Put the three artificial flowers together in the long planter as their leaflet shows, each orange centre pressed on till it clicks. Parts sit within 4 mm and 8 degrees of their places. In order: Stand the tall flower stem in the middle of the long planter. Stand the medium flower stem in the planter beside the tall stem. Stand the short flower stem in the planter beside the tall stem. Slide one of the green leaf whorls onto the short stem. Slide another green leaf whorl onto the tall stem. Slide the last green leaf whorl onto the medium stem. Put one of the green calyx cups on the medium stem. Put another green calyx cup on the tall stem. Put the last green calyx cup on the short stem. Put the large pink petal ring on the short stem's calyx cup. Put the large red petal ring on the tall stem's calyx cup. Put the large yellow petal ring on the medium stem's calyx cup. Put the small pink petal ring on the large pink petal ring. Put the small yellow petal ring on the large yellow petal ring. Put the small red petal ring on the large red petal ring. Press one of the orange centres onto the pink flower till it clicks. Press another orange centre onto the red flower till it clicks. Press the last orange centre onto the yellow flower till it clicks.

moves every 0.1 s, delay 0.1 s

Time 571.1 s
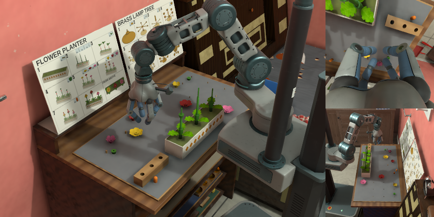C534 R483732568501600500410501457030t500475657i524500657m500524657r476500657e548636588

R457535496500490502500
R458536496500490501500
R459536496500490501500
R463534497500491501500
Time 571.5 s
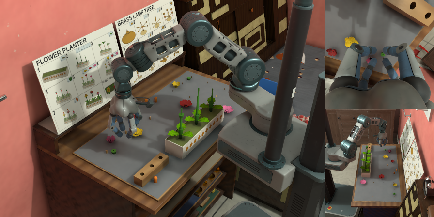C534 R465747567501600500417501444030t500475657i524500657m500524657r476500657e529648583

R473529498500493502500
R483522499500496502500
R492512499
R498504500500499501500
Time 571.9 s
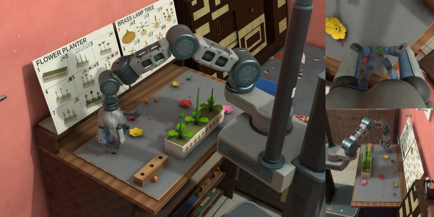C534 R454758566501600500422501437030t500475657i524500657m500524657r476500657e517659580

R500500500
hold
R500501500
R501505500
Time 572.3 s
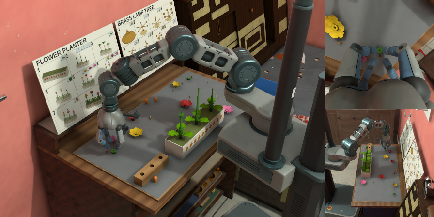C534 R454758566500600500423500437030t500475657i524500657m500524657r476500657e517660580

R501510500
R500513500
R499514500
R500514500
